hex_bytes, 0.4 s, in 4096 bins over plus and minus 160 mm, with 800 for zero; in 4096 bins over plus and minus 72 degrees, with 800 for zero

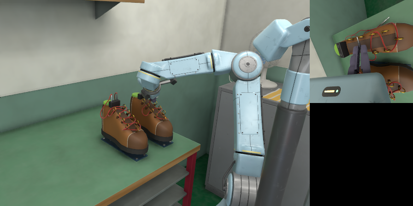R 11 379 1041, 8 75 66, 61 48 -63, 5. Base. Camera 563, 2 36 93, 100 -5 0

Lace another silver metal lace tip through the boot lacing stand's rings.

8CA6E175660C762C45FF0800800800
